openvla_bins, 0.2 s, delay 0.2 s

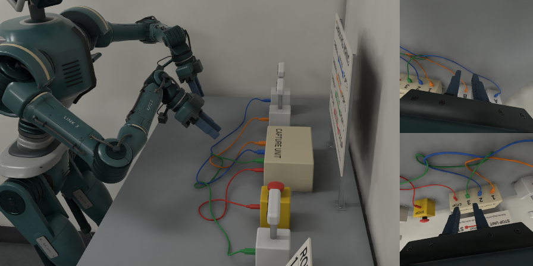R 43 -5 1404, 76 62 18, 14 -43 89, 30. L -2 -123 1643, 38 86 35, 18 -44 88, 26. Base. Camera 1587, -5 -90 -43

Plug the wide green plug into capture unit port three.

done
